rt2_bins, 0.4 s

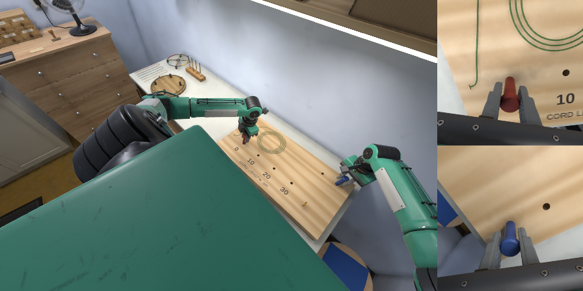R 707 -27 82, 0 0 -100, 25 97 0, 25. L 521 399 82, -1 0 -100, -25 -97 0, 24. Base. Camera 99 60 779, 34 45 -82, 80 -60 0

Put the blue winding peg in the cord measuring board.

0 128 128 129 128 128 128 255 128 127 125 128 128 128 255 128 128 128
